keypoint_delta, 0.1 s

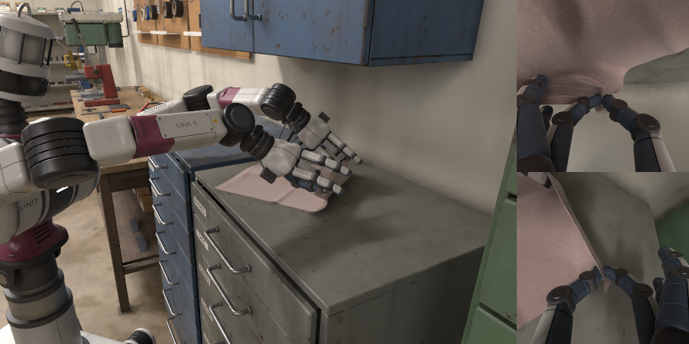R 132 328 753, 79 61 3, 43 -53 -73, 0, tips 0 -7 145, 23 78 145, 0 6 148, -23 78 145. L 227 325 965, 76 64 9, -9 -4 100, 0, tips 0 8 145, 23 -77 145, 0 -7 148, -23 -77 145. Camera 1489, 0 36 93, 100 0 0

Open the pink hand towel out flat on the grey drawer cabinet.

R524514488502496500502496500t500533478i500500500m500453461r500500500 L525512488498502500498502500t500468478i500500500m500547461r500500500
